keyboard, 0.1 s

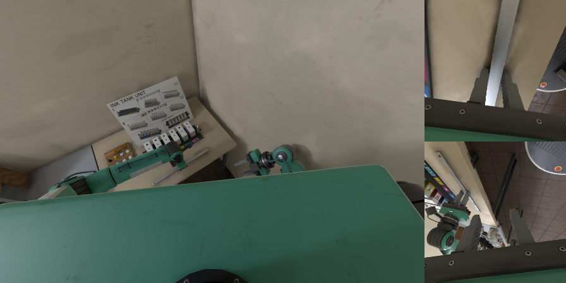R 131 643 212, -67 74 -3, 48 41 -77, 44. L -184 815 290, 0 100 0, 57 0 -82, 21. Base. Head -6 61. Camera 827, 0 87 49, 100 0 0

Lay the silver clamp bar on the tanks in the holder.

L> x21
